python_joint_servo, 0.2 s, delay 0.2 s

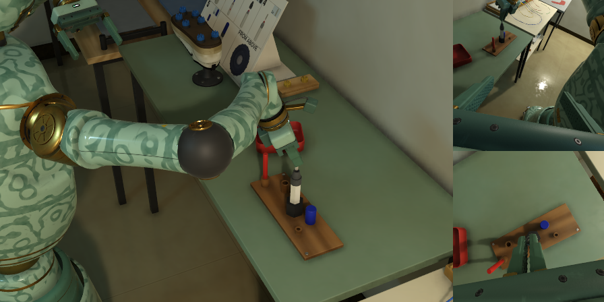R joints -31 109 36 111 99 -81 -82, 515 -453 171, 35 -23 -91, -57 -82 -1, 6. L joints 79 48 -42 134 -92 78 -29, 353 51 325, -6 -83 -55, -100 4 5, 110. Torso joints 252. Camera -307 -1134 1027, 53 58 -62, 73 -69 -3
right.servo_j([-0.547, 1.902, 0.626, 1.943, 1.727, -1.417, -1.435])
right.gripper.move(0.006)
left.servo_j([1.373, 0.836, -0.740, 2.341, -1.597, 1.367, -0.508])
left.gripper.move(0.110)
torso.move(0.252)

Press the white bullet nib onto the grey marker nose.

right.servo_j([-0.572, 1.904, 0.618, 1.942, 1.695, -1.384, -1.432])
right.gripper.move(0.000)
